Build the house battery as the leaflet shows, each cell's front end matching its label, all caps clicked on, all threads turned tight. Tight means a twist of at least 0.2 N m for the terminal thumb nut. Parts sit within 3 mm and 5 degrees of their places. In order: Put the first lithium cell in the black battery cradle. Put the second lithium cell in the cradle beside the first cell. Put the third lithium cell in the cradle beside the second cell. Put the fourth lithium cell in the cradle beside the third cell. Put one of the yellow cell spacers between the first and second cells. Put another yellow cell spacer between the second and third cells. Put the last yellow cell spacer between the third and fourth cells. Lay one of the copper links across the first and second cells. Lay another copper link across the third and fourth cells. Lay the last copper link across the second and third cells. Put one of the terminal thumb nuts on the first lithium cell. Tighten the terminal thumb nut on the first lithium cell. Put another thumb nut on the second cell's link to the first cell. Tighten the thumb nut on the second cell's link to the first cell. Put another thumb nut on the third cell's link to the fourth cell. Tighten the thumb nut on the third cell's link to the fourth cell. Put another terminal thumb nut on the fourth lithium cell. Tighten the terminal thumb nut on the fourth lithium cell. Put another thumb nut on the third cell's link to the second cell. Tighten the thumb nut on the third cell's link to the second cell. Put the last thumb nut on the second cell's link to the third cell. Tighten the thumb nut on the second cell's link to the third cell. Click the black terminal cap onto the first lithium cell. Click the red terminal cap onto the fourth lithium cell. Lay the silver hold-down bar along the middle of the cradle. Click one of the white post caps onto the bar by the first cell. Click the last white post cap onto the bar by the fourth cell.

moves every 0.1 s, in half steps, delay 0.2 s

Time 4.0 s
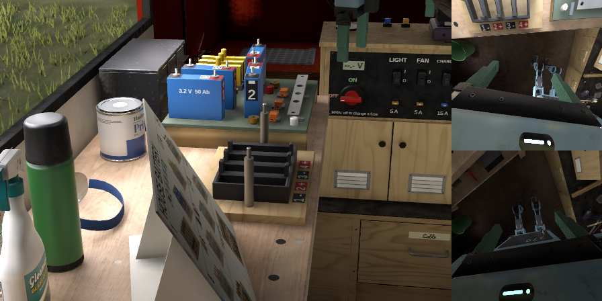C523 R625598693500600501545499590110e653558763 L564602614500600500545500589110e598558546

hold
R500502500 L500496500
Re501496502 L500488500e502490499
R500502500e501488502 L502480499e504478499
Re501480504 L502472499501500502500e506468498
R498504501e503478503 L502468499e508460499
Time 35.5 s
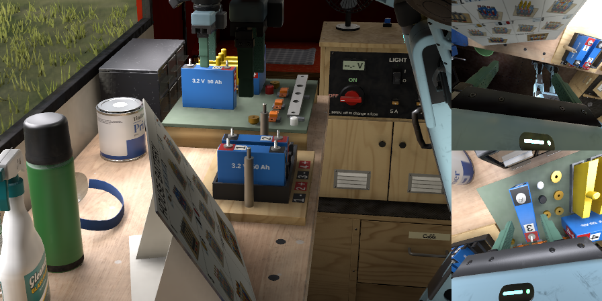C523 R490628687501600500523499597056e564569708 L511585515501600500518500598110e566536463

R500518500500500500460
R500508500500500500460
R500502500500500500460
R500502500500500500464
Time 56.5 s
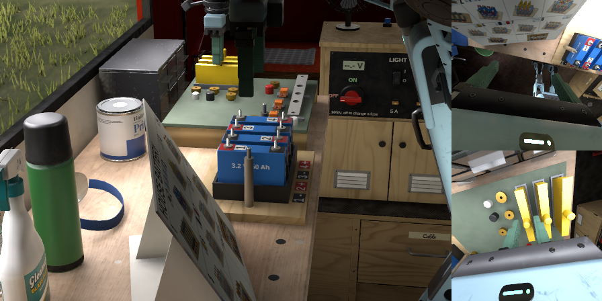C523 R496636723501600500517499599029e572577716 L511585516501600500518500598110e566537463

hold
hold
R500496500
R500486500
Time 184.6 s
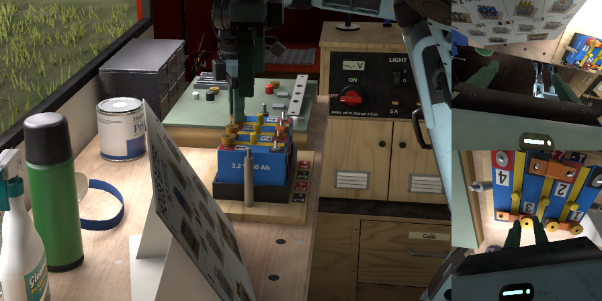C523 R506634609501600501514500401025e541578677 L511585515501600500518500598110e566537463

R500502500499618498500e502488499
R500502500499616498500
R500502500500616500500
R500502500500616500500e500492500
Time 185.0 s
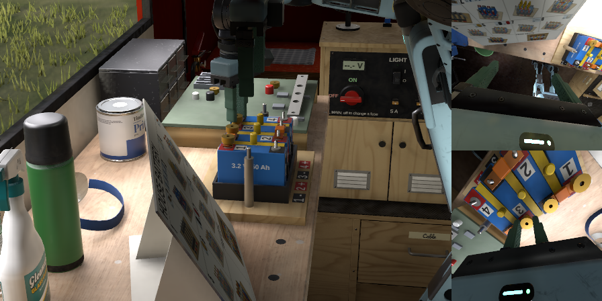C523 R505634609500600500434500425025e541576678 L511585515500600500518500598110e566537463

R500502500499616498500
R500502500499616498500
R500502500499614498500e501486497
R500502500501616497500
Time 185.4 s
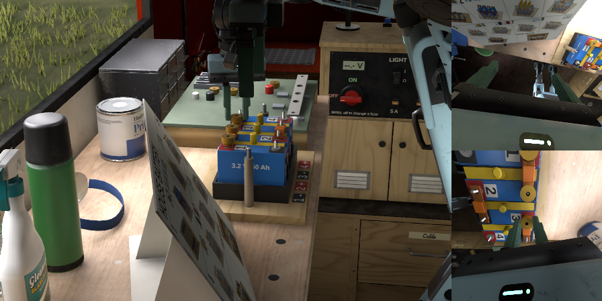C523 R505634609500600500400500500025e541574678 L511585515501600500518500598110e566537463

R500502500501616497500
R500502500499614498500e501490497
R500502500500616500500
R500502500500618500500
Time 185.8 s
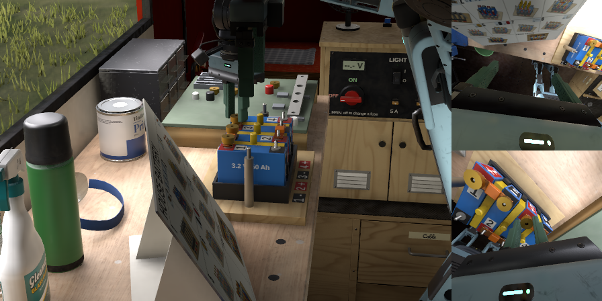C523 R505634609500600500435499576025e541572677 L511585515501600500518500598110e566537463

R500500500499620498500e503484496
R500500500499622498500
R502500499500616500500
R502500499500600500500e503486496
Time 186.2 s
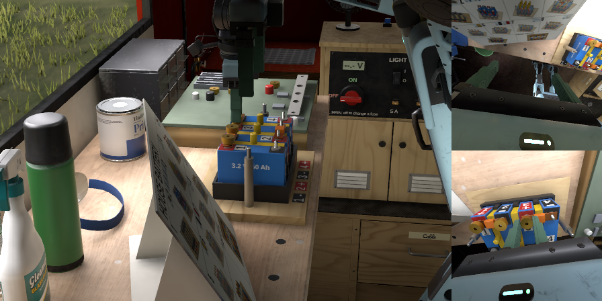C523 R505634609500600501516499599025e542569677 L511585516500600500518500598110e566537463

R502500499500576500500
R502500499500552500500
R502500499500528500510
R502500499499512498508
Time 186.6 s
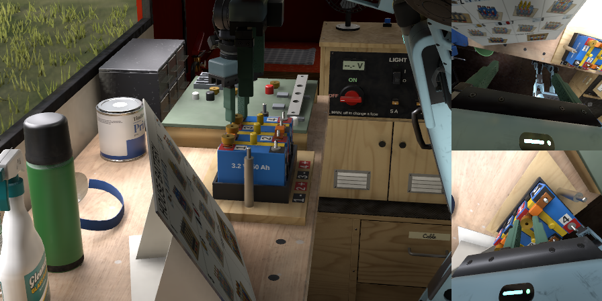C523 R505634609499600501574500567025e542566676 L511585516501600500518500598110e566537463

hold
R498500501500500500500
R498500501500492500500
R500500500500474500500
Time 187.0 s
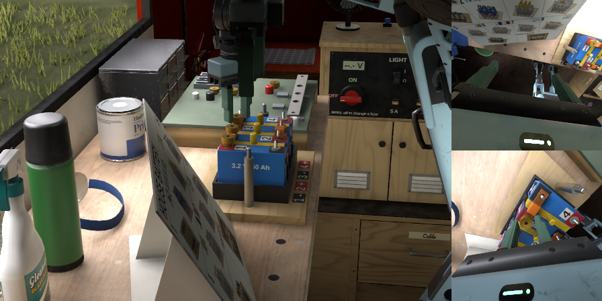C523 R506634609500600501580499561033e542566676 L511585515501600500518500598110e566537463

R500500500500448500500e501500502
R500500500500414500500
R500500500500390500500
R498502501500382500500e497516504
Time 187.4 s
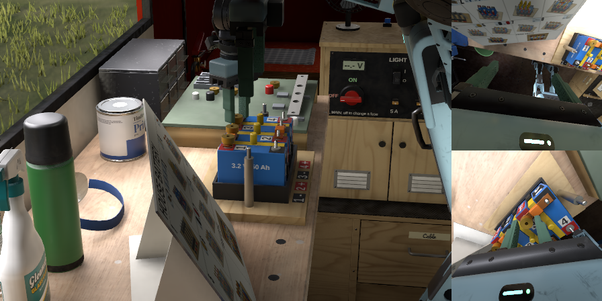C523 R505634609500600501560499580033e542566676 L511585516500600500518500598110e566537463

R498500501500380500500
R500500500501378502500
R500500500500378500500e499510503
R500500500500380500500
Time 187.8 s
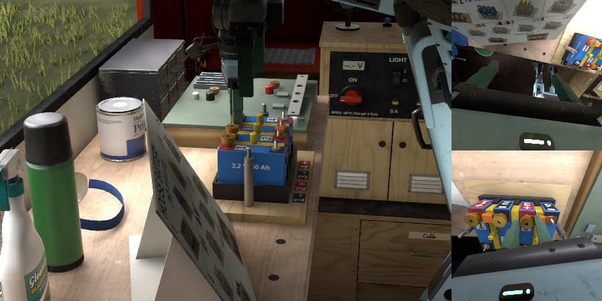C523 R505634609500600501477499597033e542570676 L511585515501600500518500598110e566537463

R500500500500384500500
R502502499500386500500e498512501
R500500500500386500500
R500498500501384502500
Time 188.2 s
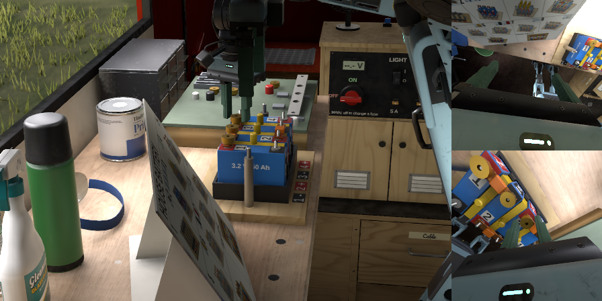C523 R506634609500600501410500544033e541573677 L511585515501600500518500598110e566537463

R500502500501384502500e499508503
R500502500500384500500
R500500500500384500500e498508501
R500498500500384500500
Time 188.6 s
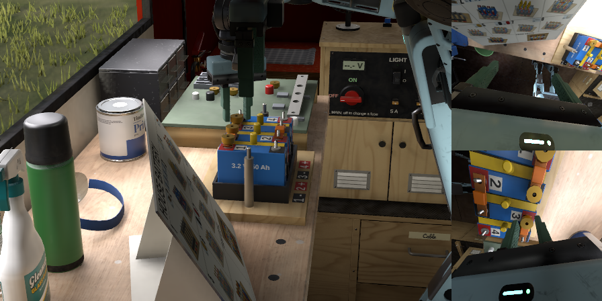C523 R505634609500600501408500462033e541575677 L511585516501600500518500598110e566537463

R500500500500384500500e501504502
R500500500500384500500
R500500500500384500500
R500502500500386500500e499508503
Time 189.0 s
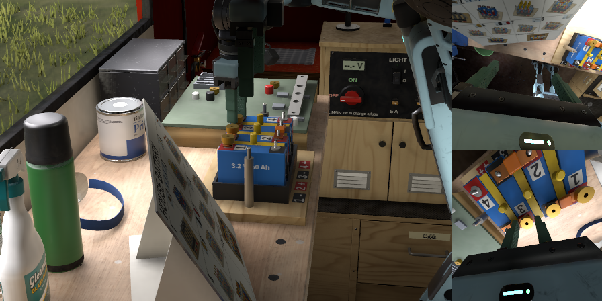C523 R505634609500600501469501405033e541576677 L511585516500600500518500598110e566537463

R498500501498386501500
R500500500498394501500
R500500500501414502467e500502500
R500500500501444502500
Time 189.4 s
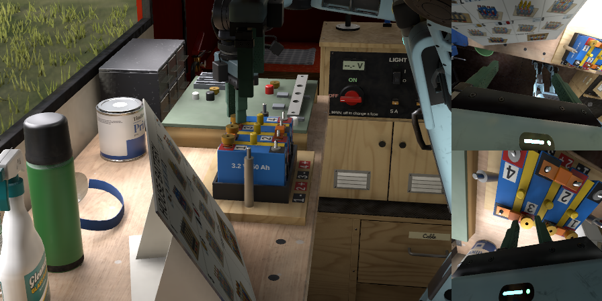C523 R505634609500600500550500414033e541578678 L511585515501600500518500598110e566537463

R500500500500476500500
hold
hold
hold
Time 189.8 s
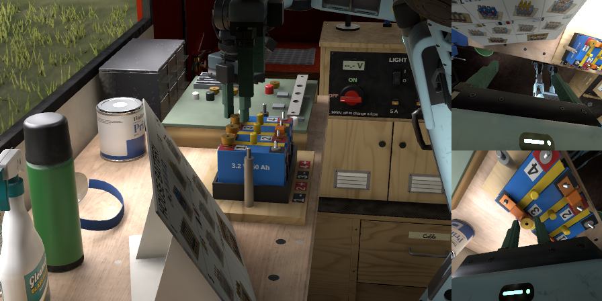C523 R505634609500600501576500436024e541579678 L511585515501600500518500598110e566537463

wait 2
R500500500500534500500
R500500500500572500500
R500500500500596500500e502490499
R500500500499608498500
